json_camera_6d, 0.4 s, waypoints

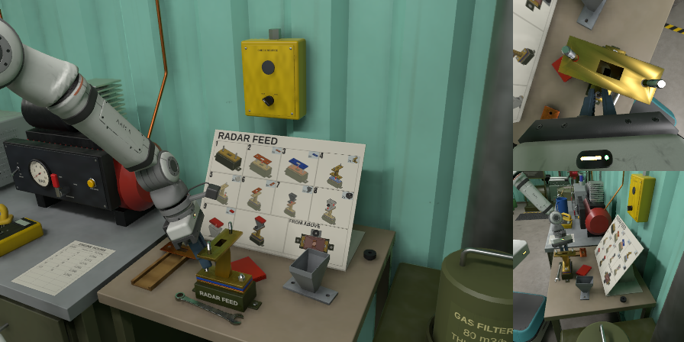R -108 191 943, 39 85 34, -3 39 -92, 12. Camera 612, -5 -93 -38
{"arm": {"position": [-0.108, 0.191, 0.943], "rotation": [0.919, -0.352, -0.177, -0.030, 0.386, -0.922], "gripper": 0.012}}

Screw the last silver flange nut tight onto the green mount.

{"arm": {"position": [-0.107, 0.198, 0.945], "rotation": [0.903, -0.294, -0.313, -0.187, 0.387, -0.903], "gripper": 0.000}}
